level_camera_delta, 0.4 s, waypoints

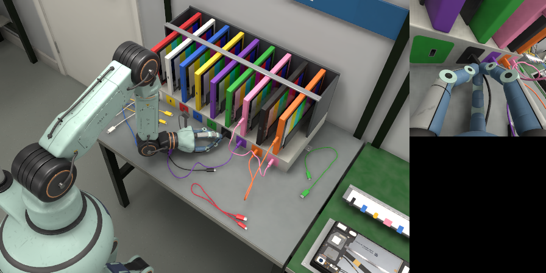R 37 1166 908, 96 17 22, 25 -13 -96, 0, tips 0 -5 147, 7 5 148, -7 5 148. Base. Camera 1205, -1 79 62, 100 1 0

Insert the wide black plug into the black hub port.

R506503506499500500500t500507496i490493494m511493494 B500500500
